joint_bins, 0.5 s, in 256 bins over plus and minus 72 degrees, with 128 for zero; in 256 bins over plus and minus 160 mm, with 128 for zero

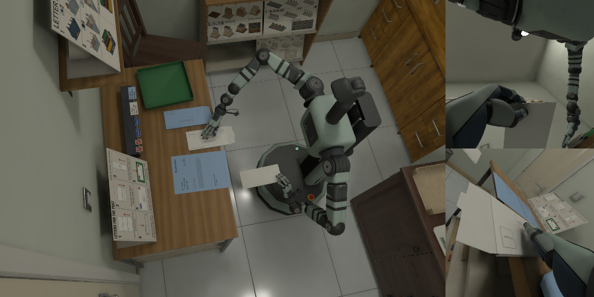R joints 103 48 48 93 6 -5 -86, 579 -184 797, 17 16 -97, 69 69 23, 24, tips 47 87 63, 23 120 82, 4 129 85, -14 120 82. L joints 12 65 92 110 -73 -57 -116, 293 161 853, 50 -86 -2, -1 2 -100, 0, tips 13 -40 102, 20 -51 105, 5 -50 105, -8 -36 47. Torso joints 647. Base. Camera 804 616 2589, -13 -35 -93, -98 19 7

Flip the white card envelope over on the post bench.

141 155 124 150 122 127 114 76 128 128 128 127 130 127 127 130 125 127 129 128 128 128 128 128 128 128 128 0 128 128 128 128 128 128 128 128 128 128 128 128 128 128 128 128
